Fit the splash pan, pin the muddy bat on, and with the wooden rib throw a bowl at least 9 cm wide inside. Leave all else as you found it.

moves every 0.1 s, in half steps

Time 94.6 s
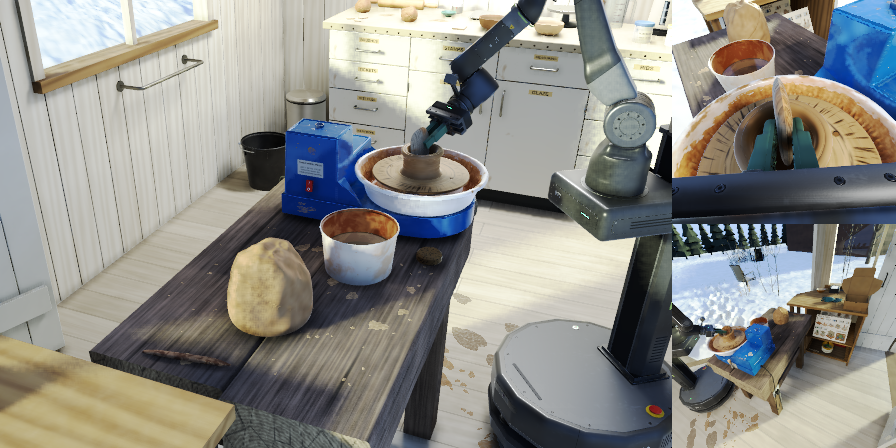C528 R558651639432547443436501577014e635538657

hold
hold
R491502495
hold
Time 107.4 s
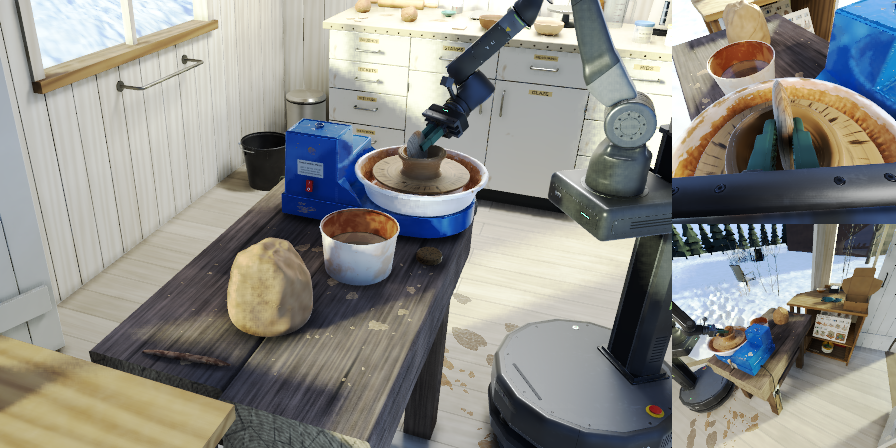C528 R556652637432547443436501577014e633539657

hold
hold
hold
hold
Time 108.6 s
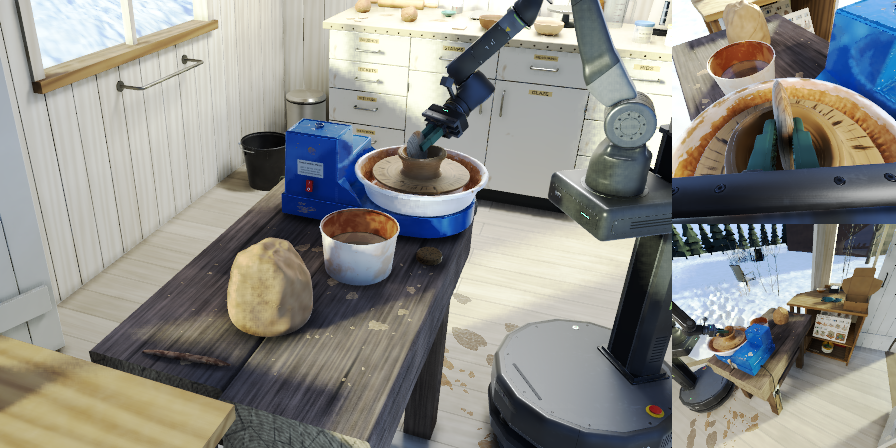C528 R555652636432547443436501577014e632539657

hold
hold
hold
hold
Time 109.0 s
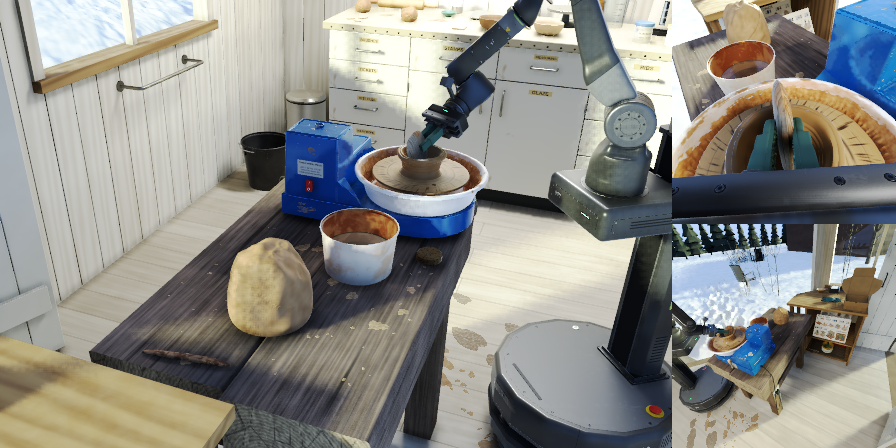C528 R555652636433547443436501577014e632539657

hold
R491504495
hold
hold
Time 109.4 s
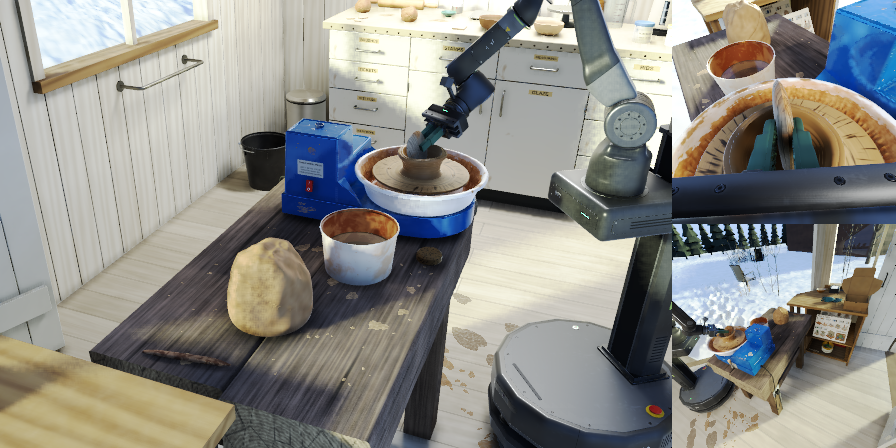C528 R555652636432547443436501577014e632539657

hold
hold
hold
R491504495
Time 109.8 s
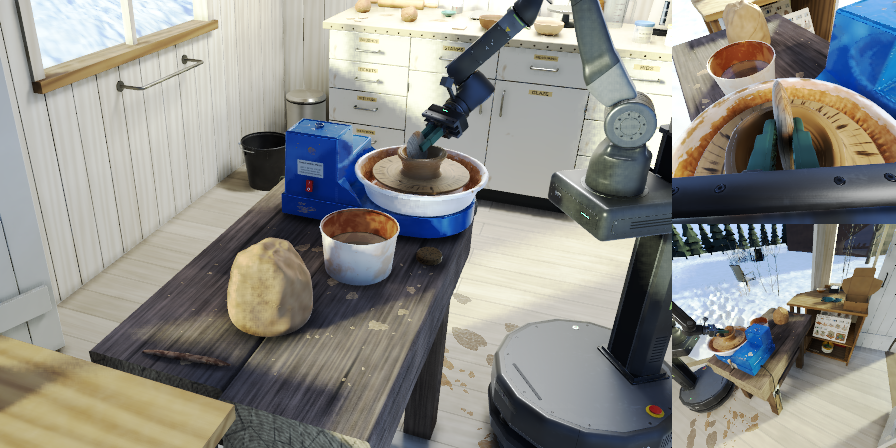C528 R555652636432547443436501577014e632539657

hold
hold
hold
hold
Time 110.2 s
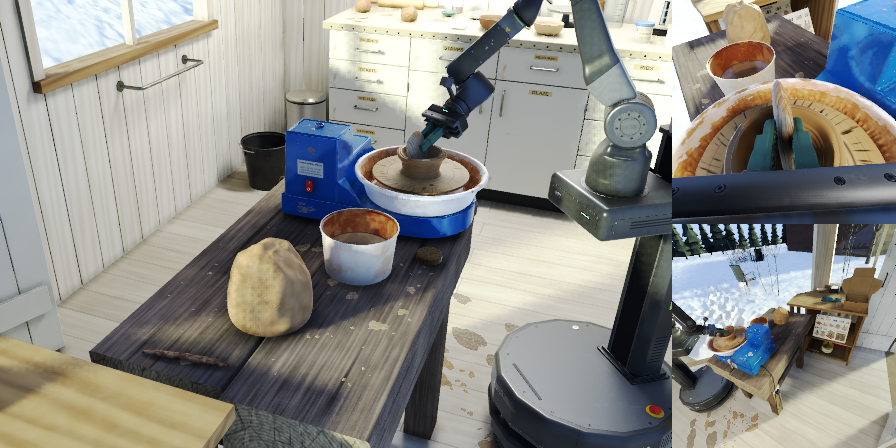C528 R555652636432547443436501577014e632539656

hold
R490504497
hold
hold
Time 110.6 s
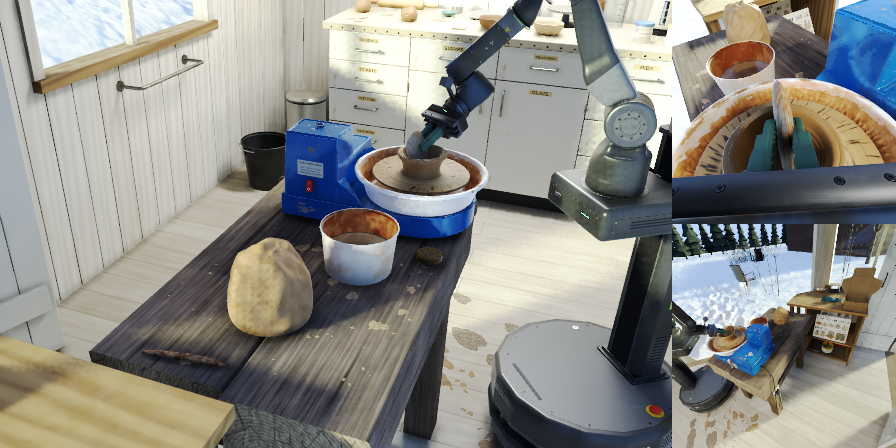C528 R555652636432547443436501577014e632539657

hold
hold
R491502495
hold
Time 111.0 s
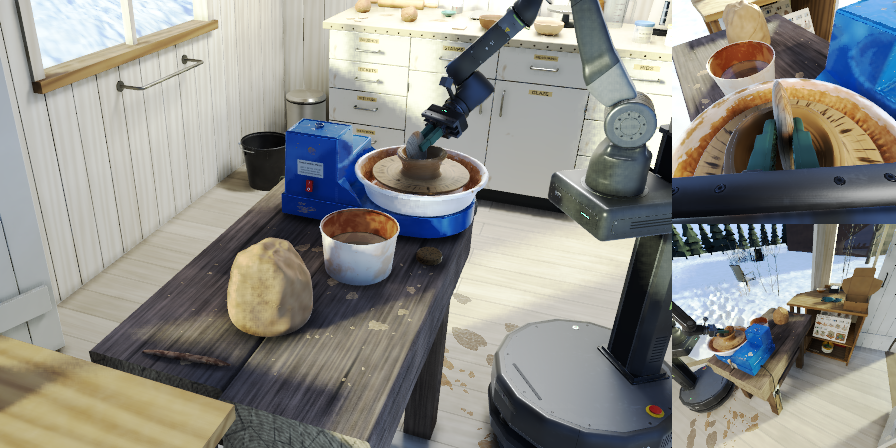C528 R555652636432547443436501577014e632539656

R491504495
hold
hold
R491504495
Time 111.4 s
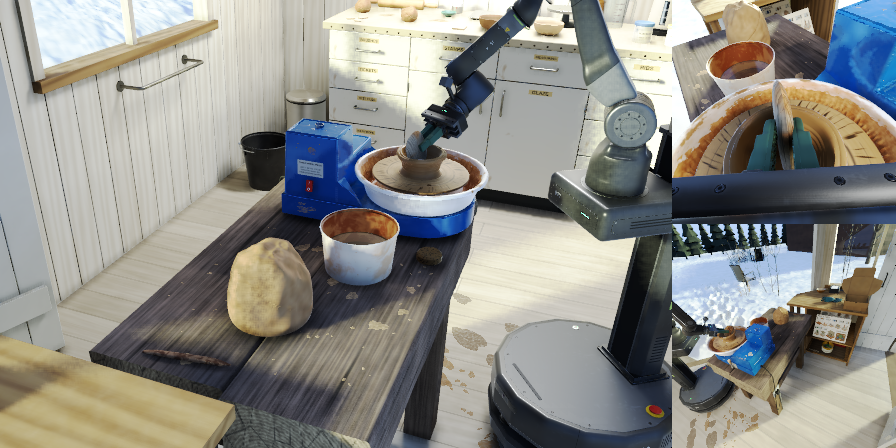C528 R555652636433547443436501577014e632539656

hold
hold
hold
hold
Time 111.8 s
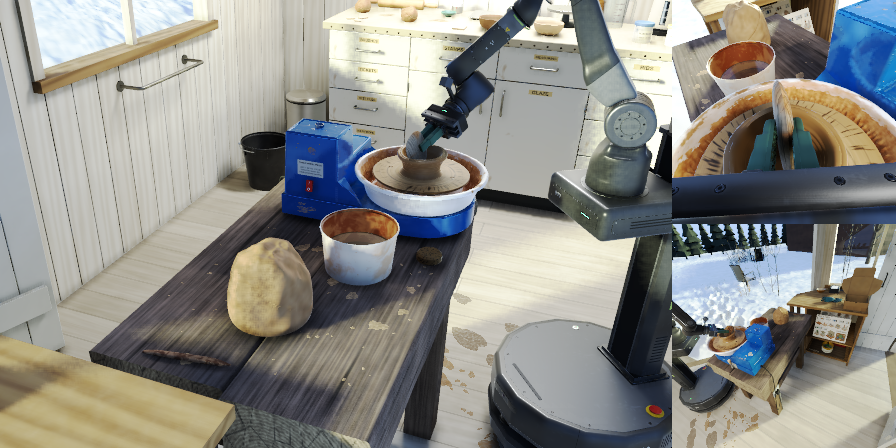C528 R555652636432547443436501577014e632539656

R491504495
hold
hold
hold
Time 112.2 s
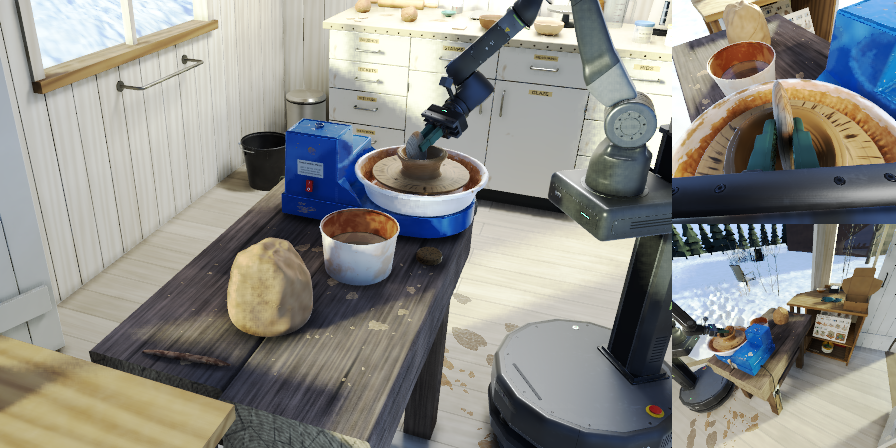C528 R555652636433547443436501577014e632539656

R488504496
hold
hold
hold
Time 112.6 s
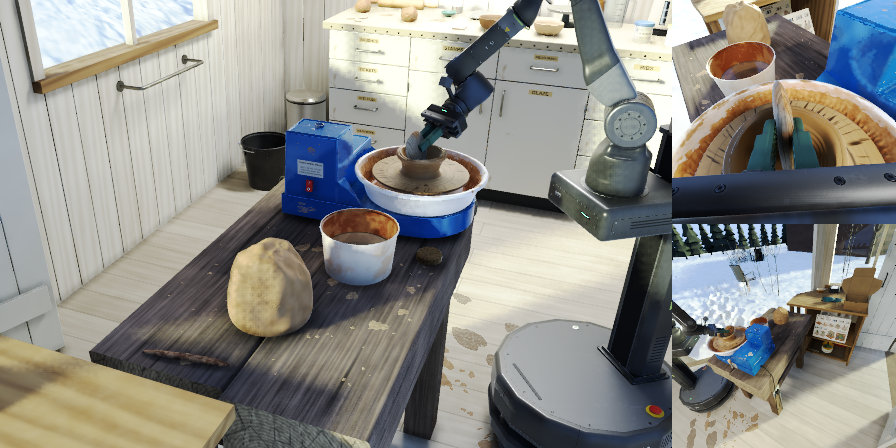C528 R555652636433547443436501577014e632539656

hold
hold
hold
hold
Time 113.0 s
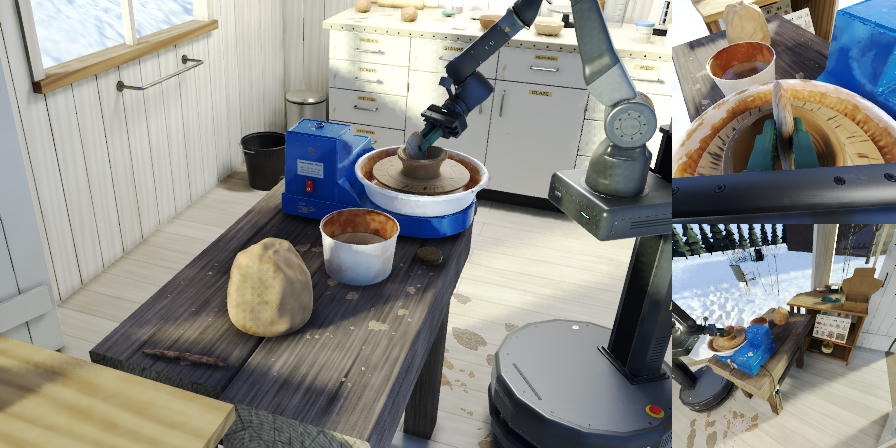C528 R555652636432547443436501577014e632539656

hold
hold
hold
hold
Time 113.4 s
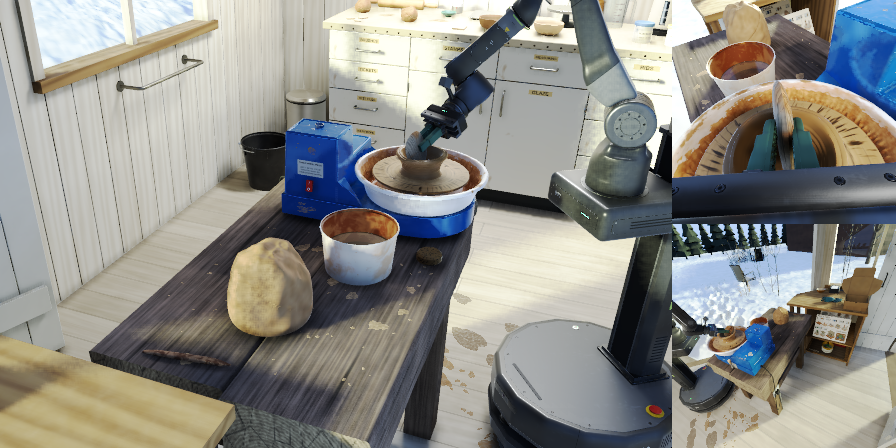C528 R555652636433547443436501577014e632539656

hold
hold
hold
hold
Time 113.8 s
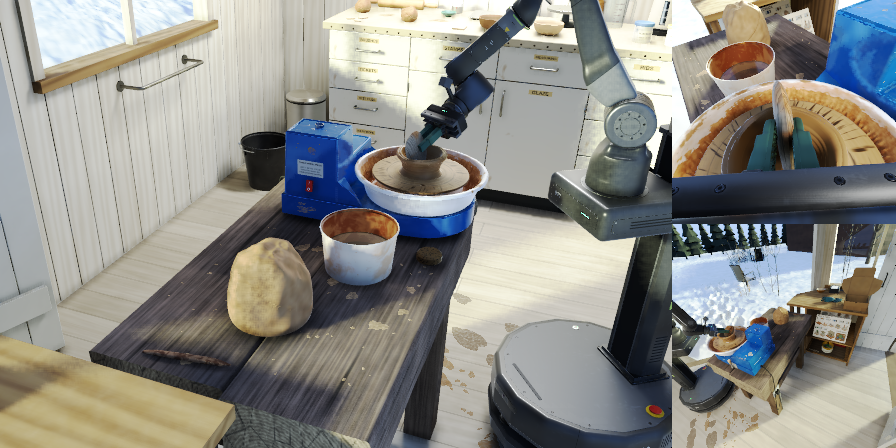C528 R554652636432547443436501577014e632539656

hold
hold
hold
hold
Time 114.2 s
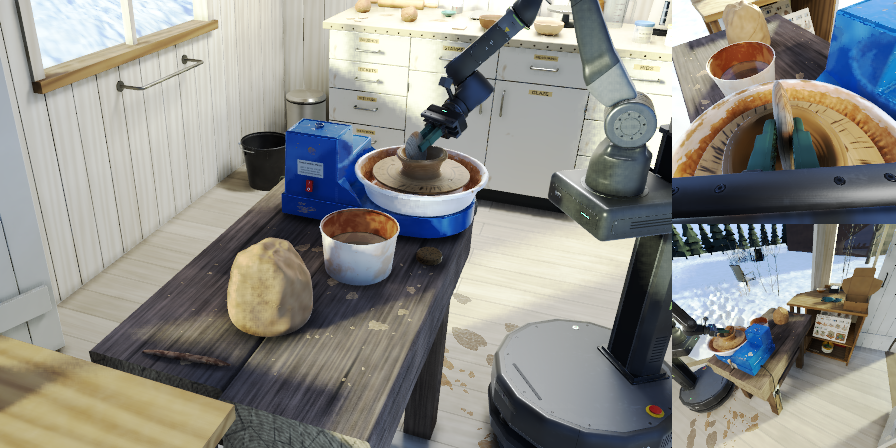C528 R554652636432547443436501577014e632539656

hold
hold
R495504497
hold
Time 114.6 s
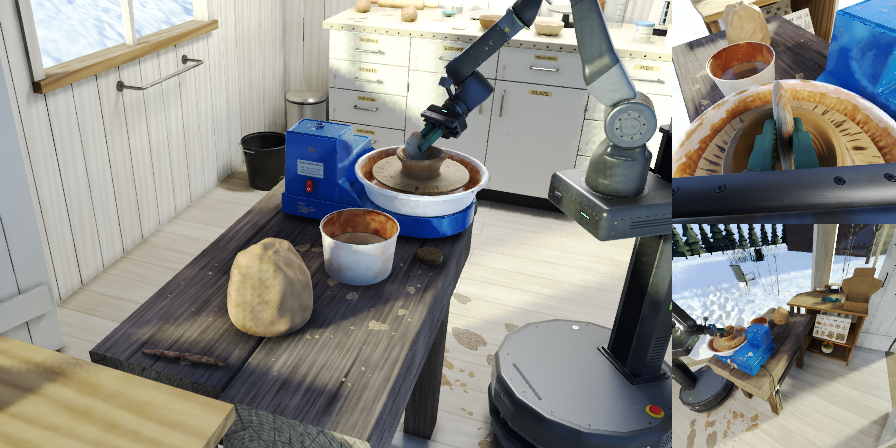C528 R555652636432547443436501577014e632539656

hold
R494504499
hold
hold
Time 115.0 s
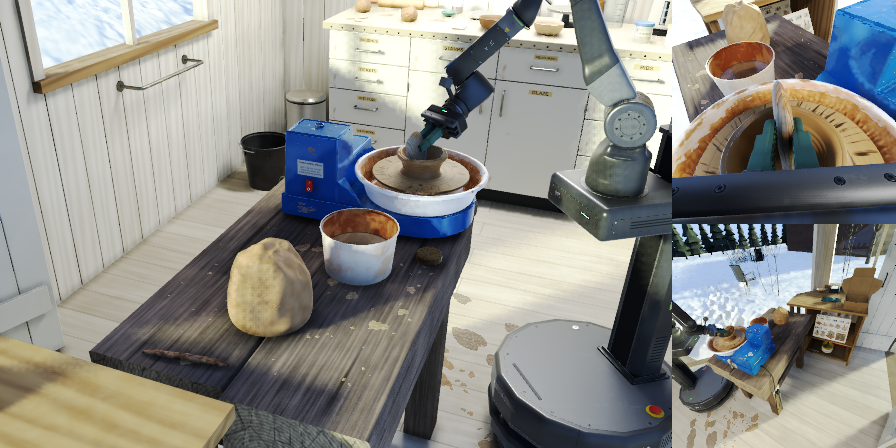C528 R555653636432547443436501577014e632539656

R495502497
hold
R496502498
hold
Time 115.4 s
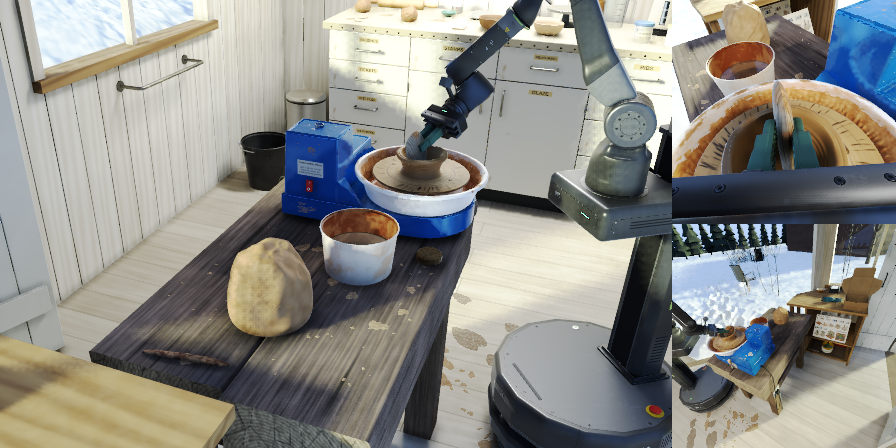C528 R555652636432547443436501577014e632539656

R498502499
R498500499
R500500500
R500500500
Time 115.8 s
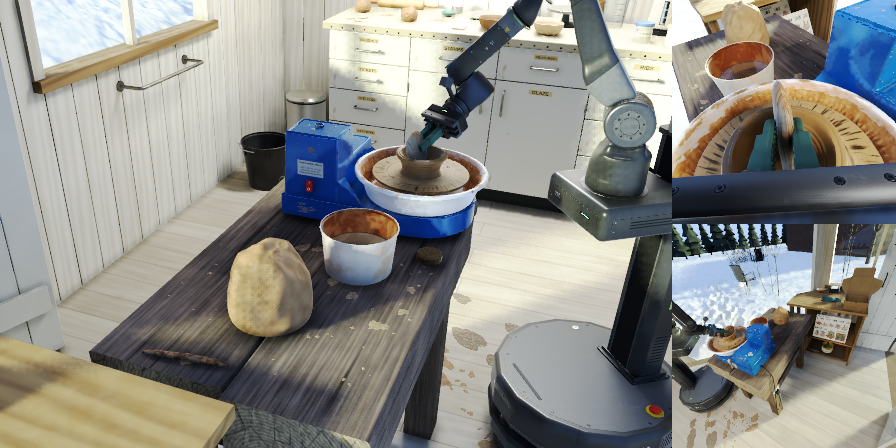C528 R555652636432547444436500577014e632539656

R502500501
hold
R503498499
R503498499
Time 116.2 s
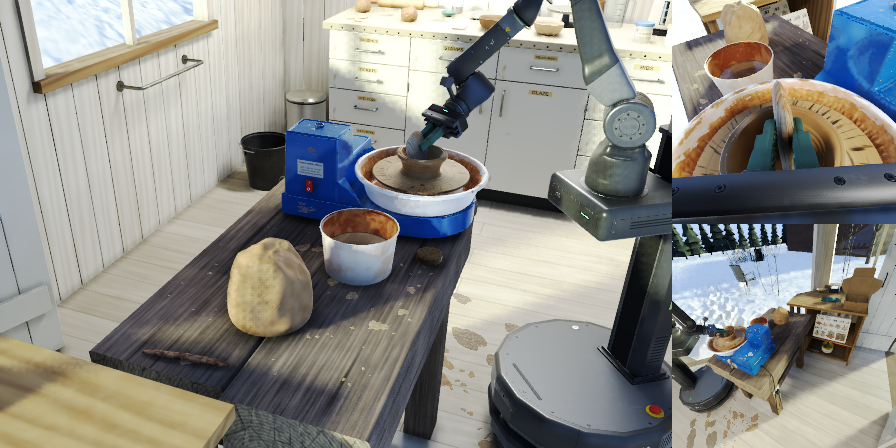C528 R555652637432547444437500577014e633539657

R506496501
R507492504
R509490505
R510490503
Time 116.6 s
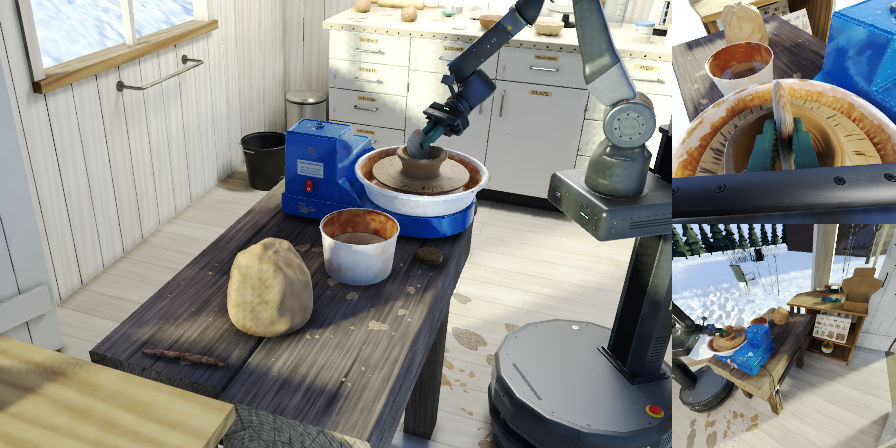C528 R556651637432547444437500577014e634538656

R510488503
R510486503
R508478502
R505470503
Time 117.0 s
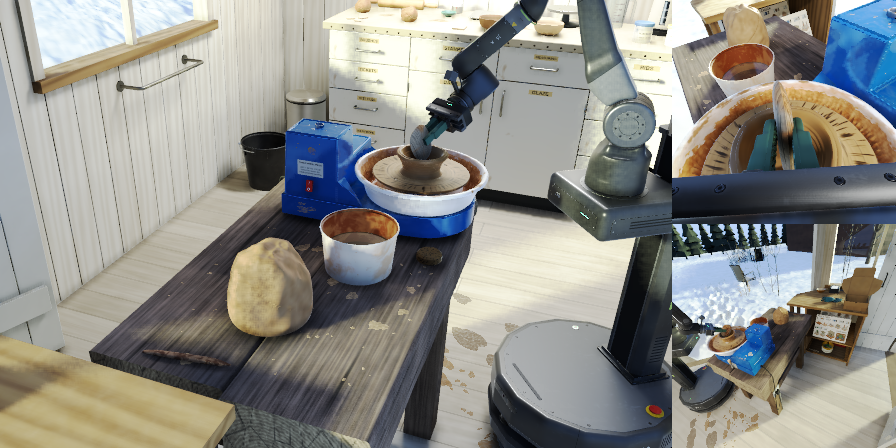C528 R558648638432547444437500577014e638536656

R506464501
R508460502
R511452506
R513446509
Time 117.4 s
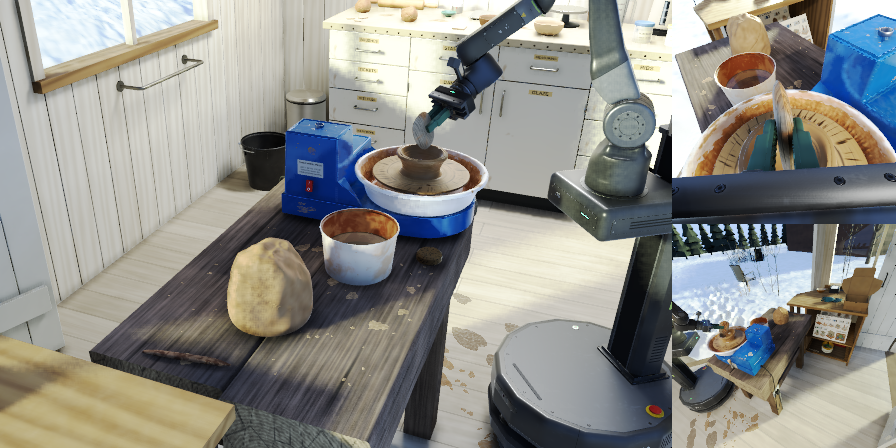C528 R559639639432547444437500577014e646532653

R514454507
R511466506
R504482502
hold
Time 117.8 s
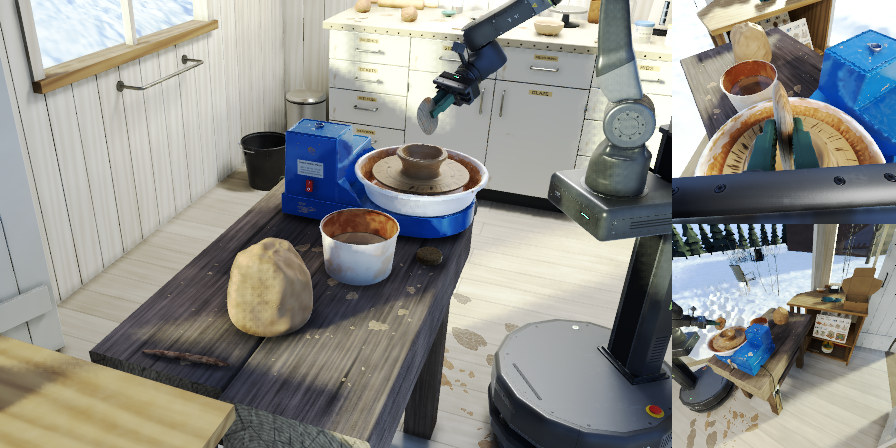C528 R561632641432547444437500577014e654529650

R501500498
hold
hold
hold
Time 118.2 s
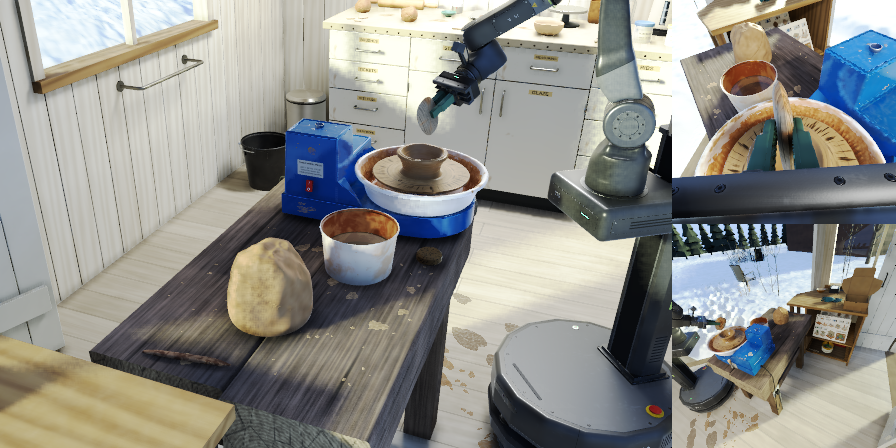C528 R561632641432547444437500577014e654529650

hold
hold
hold
hold
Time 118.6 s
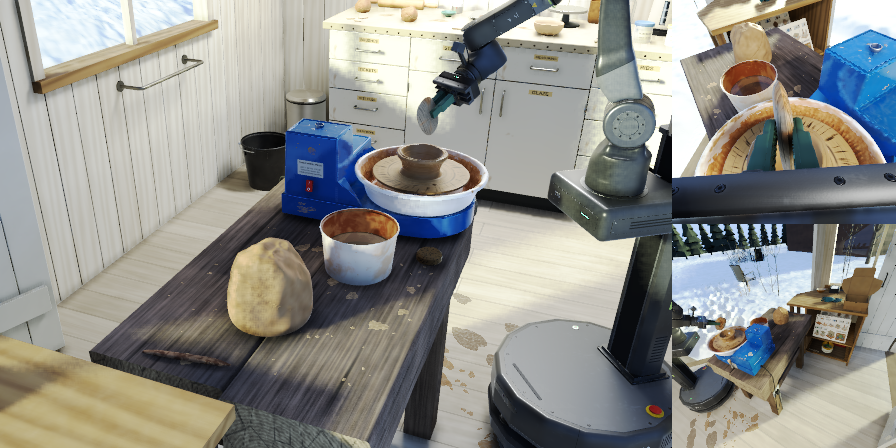C528 R561632641432547444437500577014e653529650

hold
hold
hold
hold
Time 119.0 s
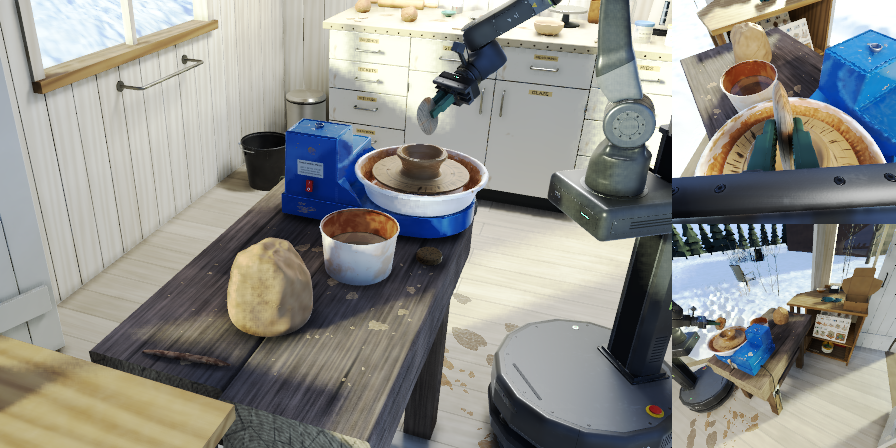C528 R561632641432547444437500577014e653529650

hold
hold
hold
hold
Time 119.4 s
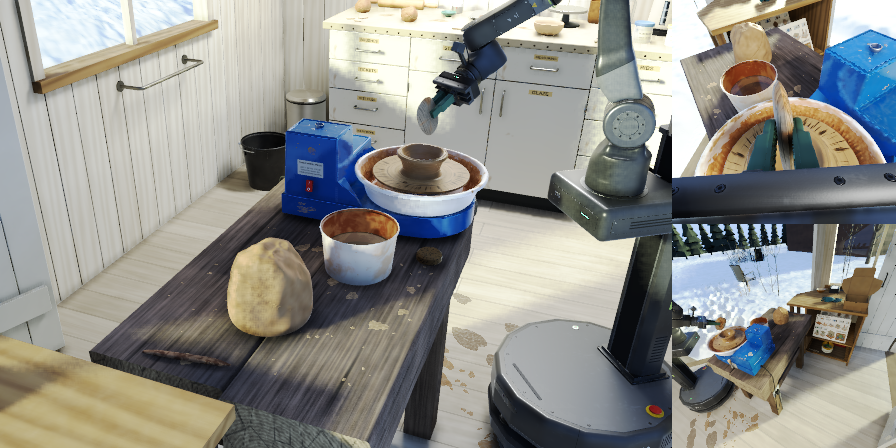C528 R561632641432547444437500577014e653529650

hold
hold
hold
hold
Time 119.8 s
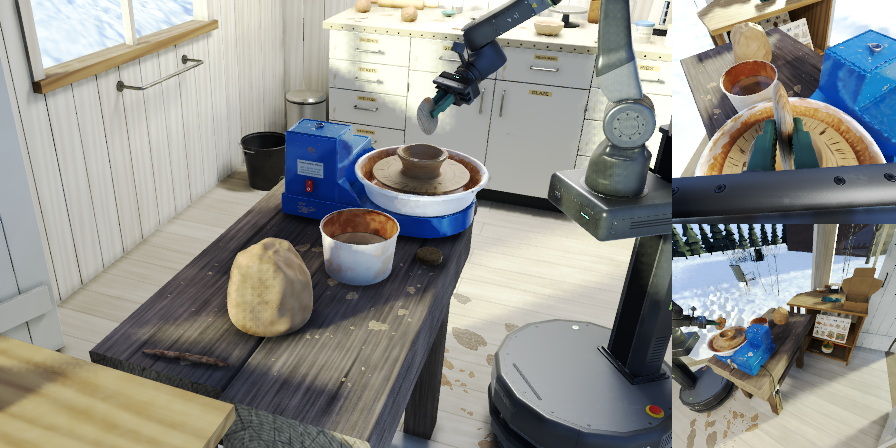C528 R561632641432547444437500577014e653529650

hold
hold
hold
hold
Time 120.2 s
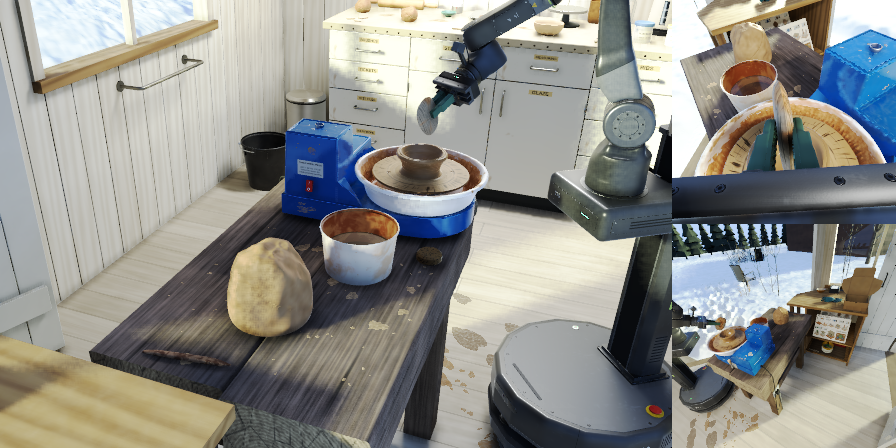C528 R561632641432547444437500577014e653529650

hold
hold
hold
hold
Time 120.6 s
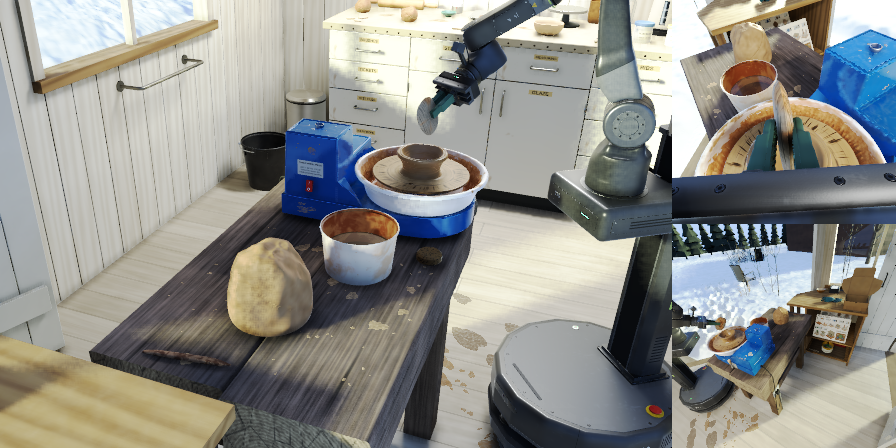C528 R561632641432547444437500577014e653529650

hold
hold
hold
hold
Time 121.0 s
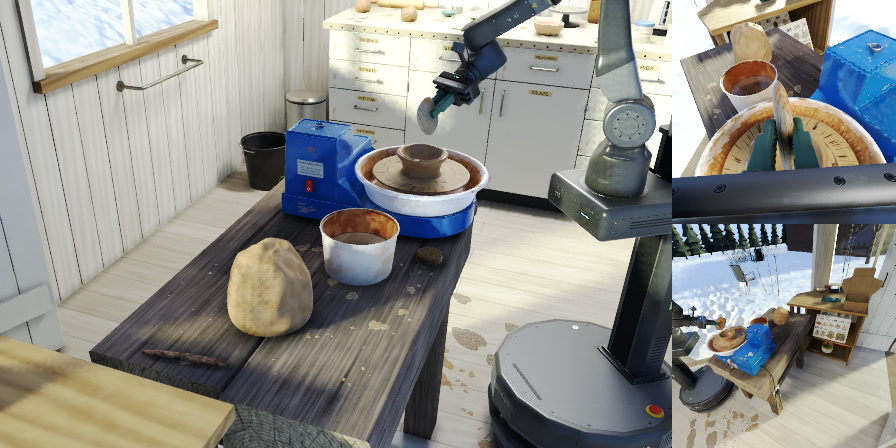C528 R561632641432547444437500577014e653529650

hold
hold
hold
hold
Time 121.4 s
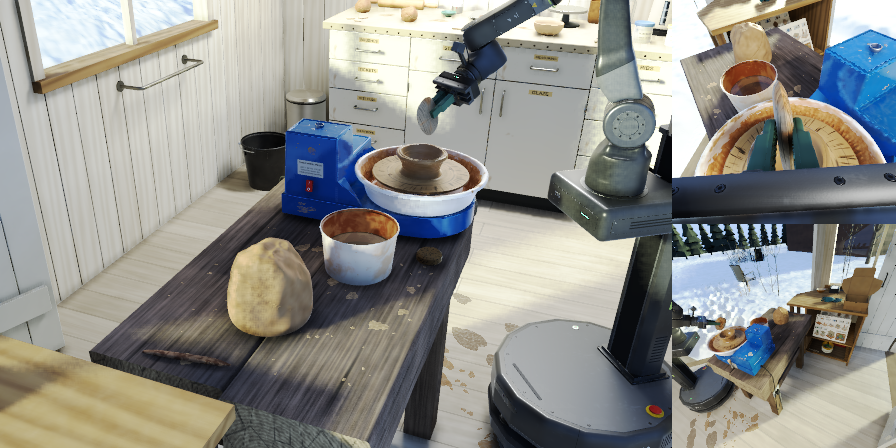C528 R561632641432547444437500577014e653529650

hold
hold
hold
hold
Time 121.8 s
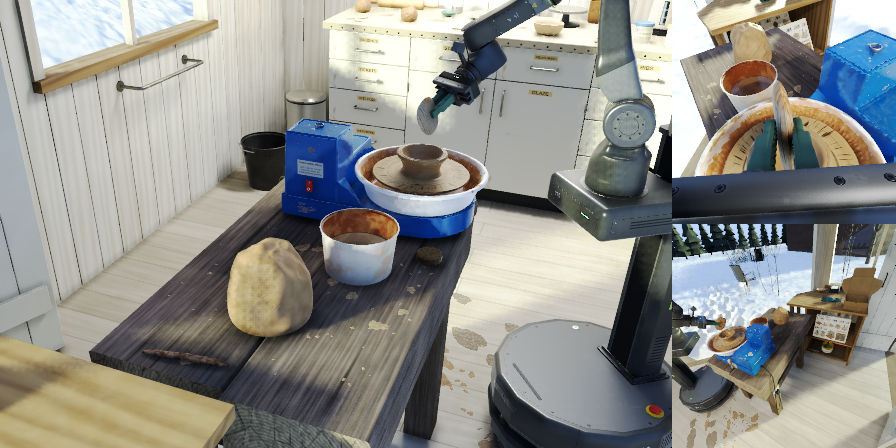C528 R561632641432547444437500577014e653529650

hold
hold
hold
hold
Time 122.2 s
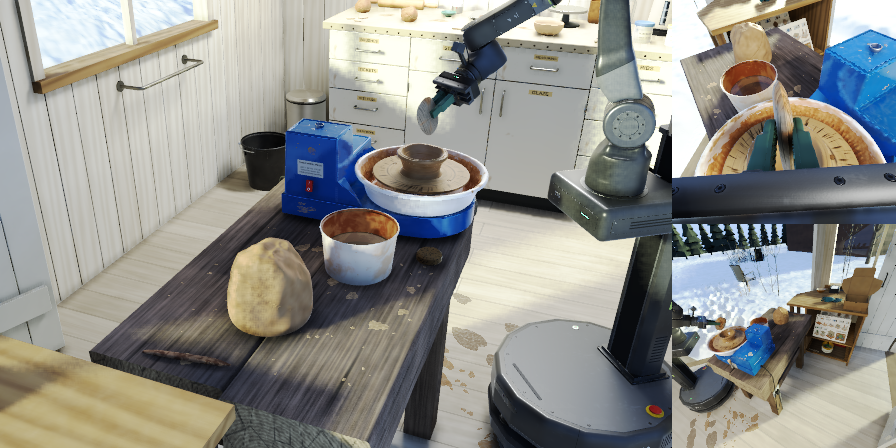C528 R561632641432547444437500577014e653529650

hold
R496498507504494505500
R488498519510486507500
R475498534516476513500
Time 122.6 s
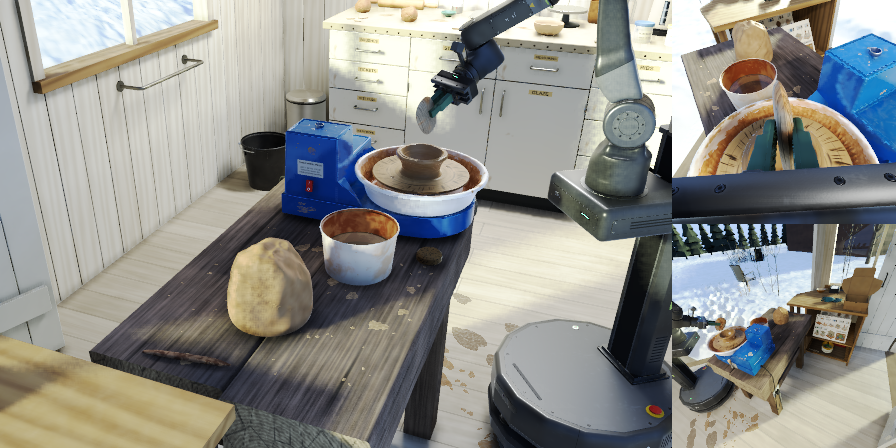C528 R560632642433547442433496574014e652530651

R467500546521468520500
R463500553525464525500
R462500555526464523500
R462500555526464523500
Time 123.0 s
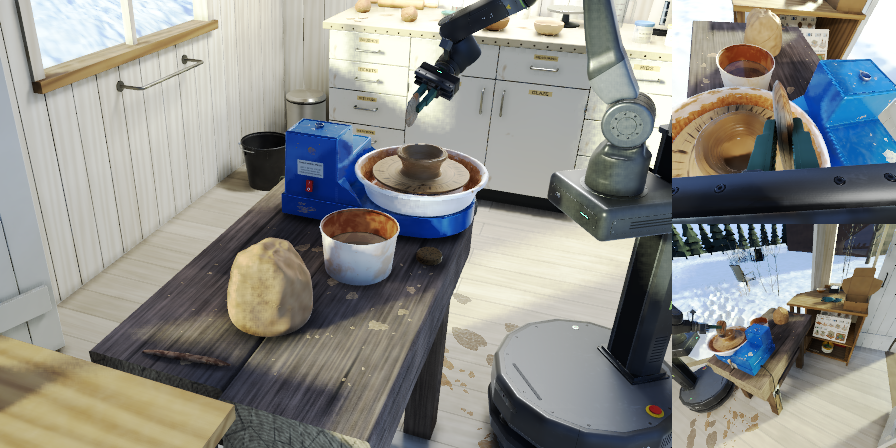C528 R552632654442548435419472552014e642535659

R462500555526464523500
R462500555525462525500
R463502553525462525500
R463506548525462526500
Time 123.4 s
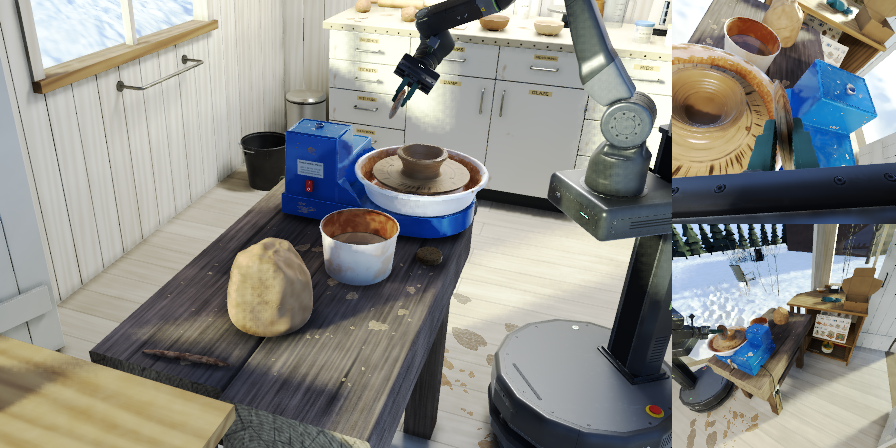C528 R543633666453552429416450520014e631542667

R462510543522462527500
R462514539519462528500
R462518534517462527500
R464520531516460529500
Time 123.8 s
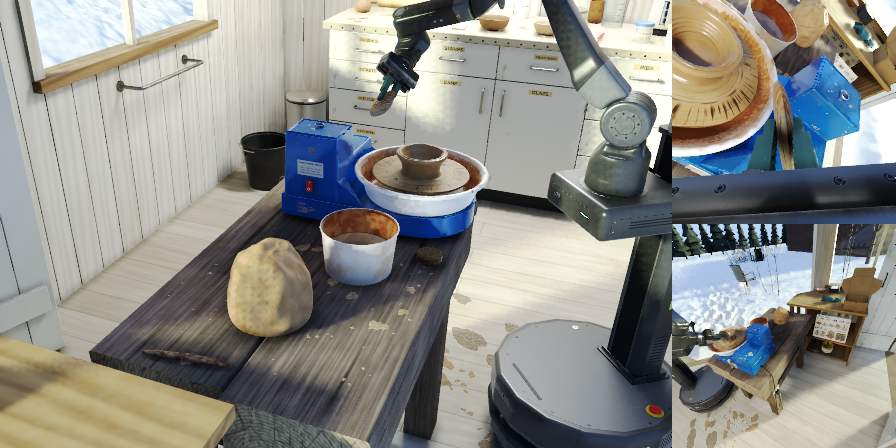C528 R534636675463555425427433487014e620552673

R464524526515460528500
R463526523515460528500
R461526523514460530500
R463526523514460530500
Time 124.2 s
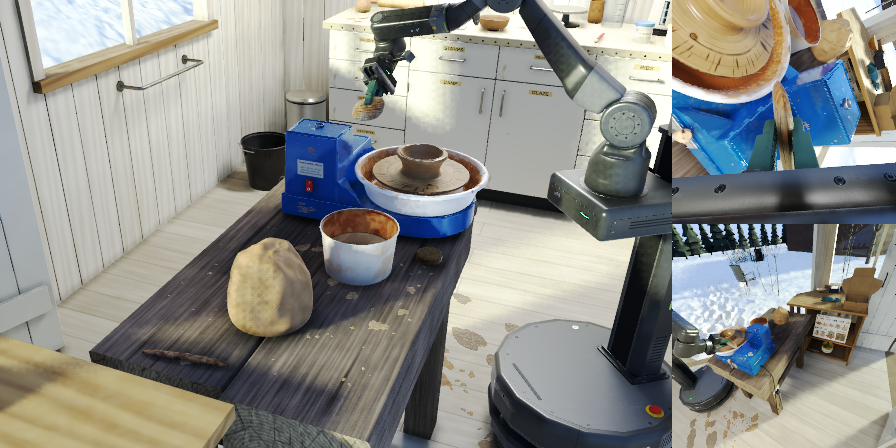C528 R525642681475557421451423460014e609566679

R463526523512460529500
R465526524512462529500
R467526524511464526500
R476518517509472521500
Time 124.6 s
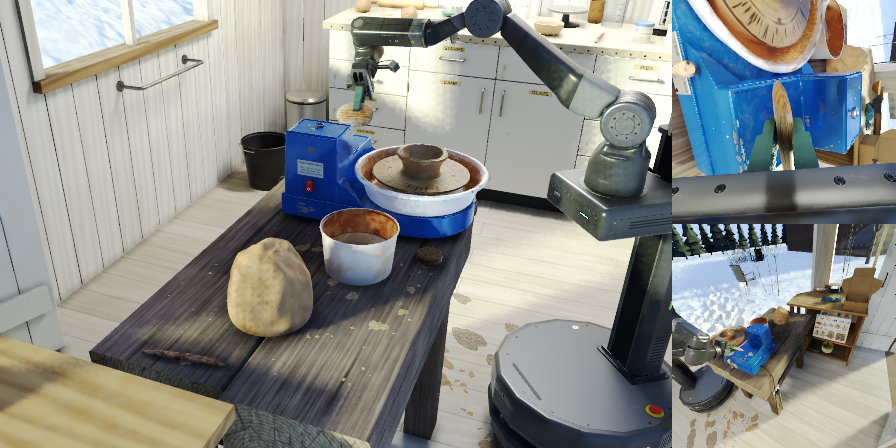C528 R517648687487560421482420443014e599582683

R484512510506482514500
R494502503503492506500
R500500500
hold
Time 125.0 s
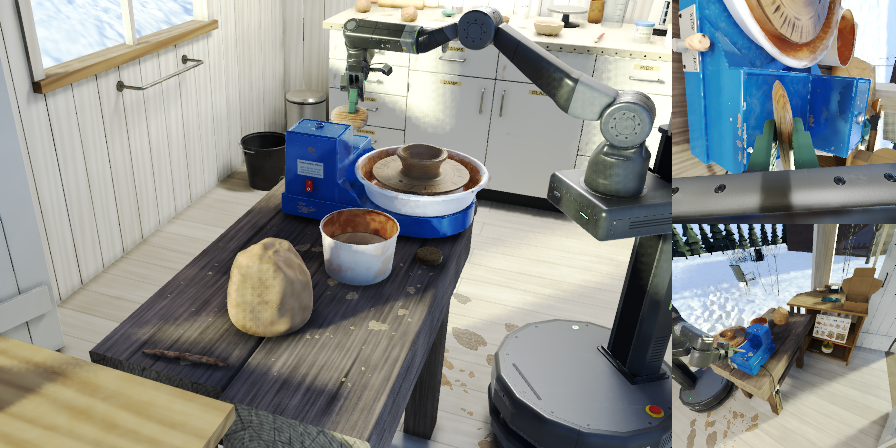C528 R515650688490562422492421439014e596588683

hold
hold
hold
hold
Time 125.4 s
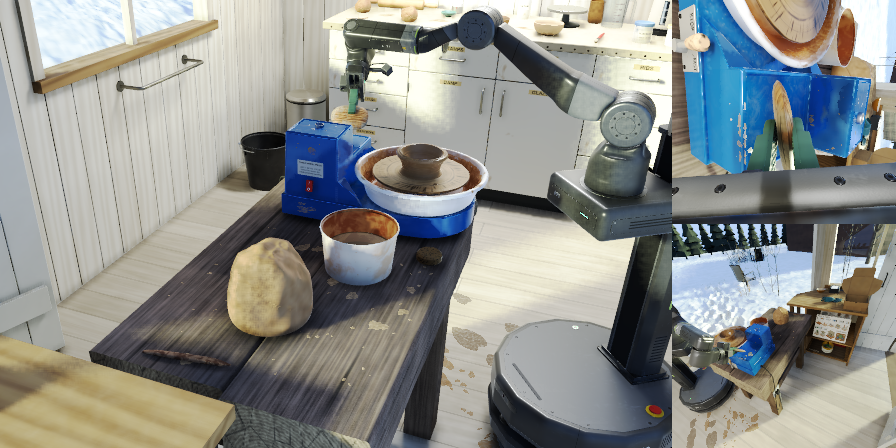C528 R515650688490562422492421439014e596588683

hold
hold
hold
hold
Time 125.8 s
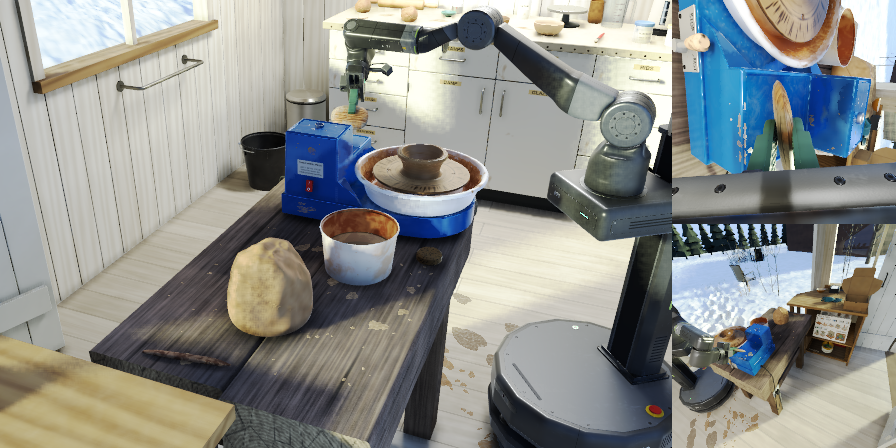C528 R515650688490562422491421439014e596588683

hold
hold
hold
hold
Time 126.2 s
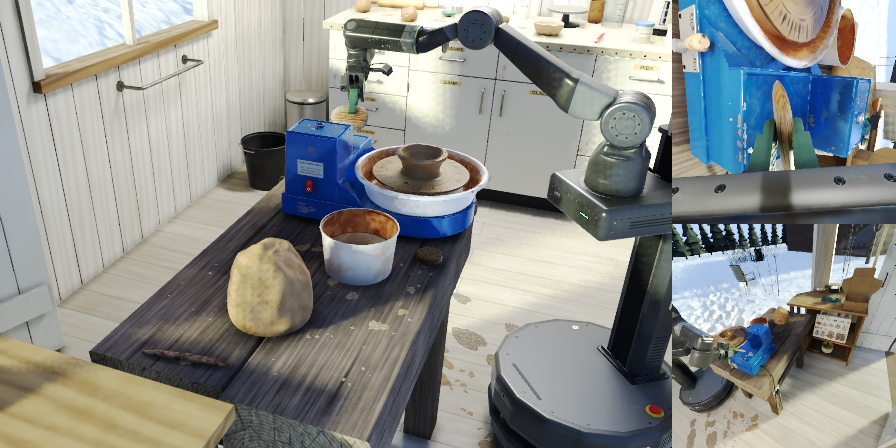C528 R515650688490562422491421439014e596588683

hold
hold
hold
hold
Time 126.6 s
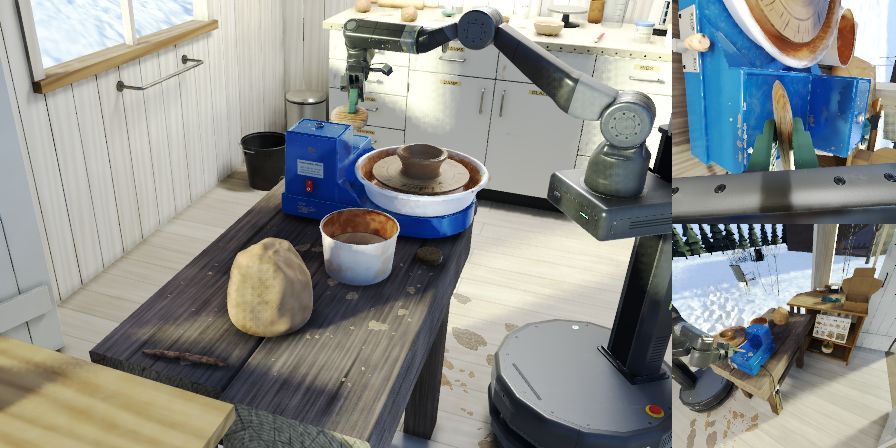C528 R515650688490562422491421439014e596588683

hold
hold
hold
hold
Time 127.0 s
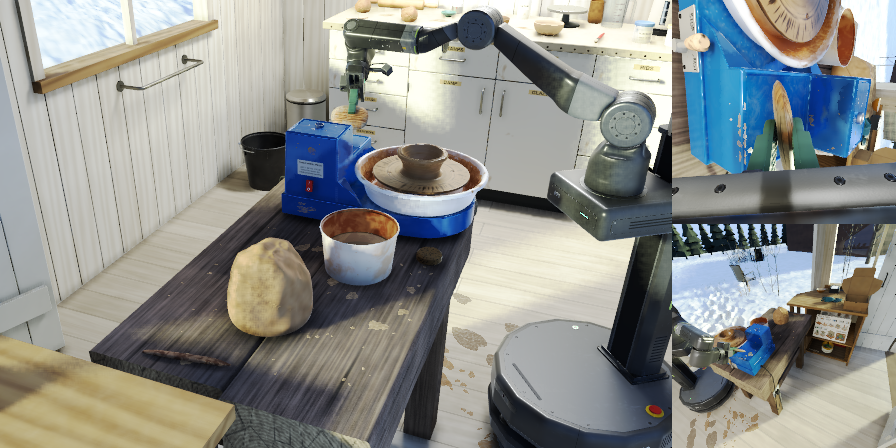C528 R515650688490562422491421439014e596588683

hold
hold
hold
hold
